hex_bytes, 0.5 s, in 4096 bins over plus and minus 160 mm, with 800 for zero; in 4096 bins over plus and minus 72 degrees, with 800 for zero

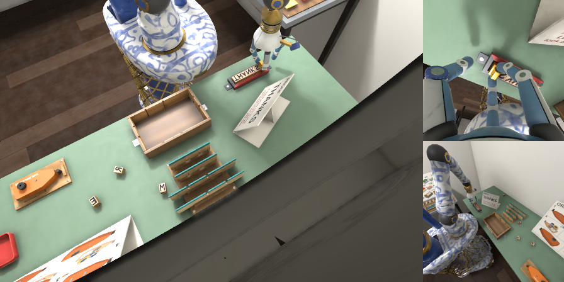R 158 691 606, 1 100 0, -87 1 -49, 39, tips 0 -48 147, 16 6 150, -15 5 150. Camera 736, -3 91 40, 100 3 0

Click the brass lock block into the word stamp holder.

7F97F1876800800800D55800800800800800800800800800
